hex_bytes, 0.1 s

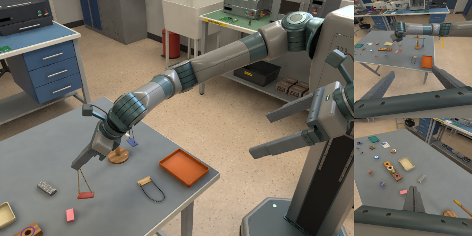R -297 598 601, -67 74 -1, -1 1 100, 1. L 195 399 496, -64 68 36, 47 -2 88, 128. Camera 785, 0 58 81, 100 1 0

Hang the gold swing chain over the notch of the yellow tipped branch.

84F8927DC75D8098A5FB3800800800800800800000
